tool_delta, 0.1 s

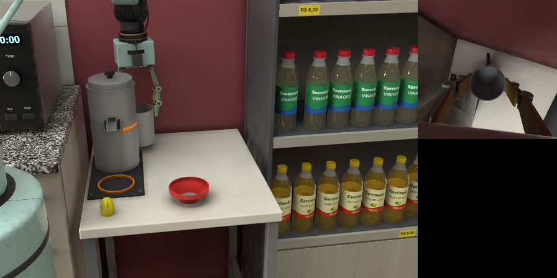R -239 571 1565, 1 100 0, 96 -1 30, 97. Camera 703, 0 40 92, 100 1 0

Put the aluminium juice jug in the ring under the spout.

R488541477501501470491
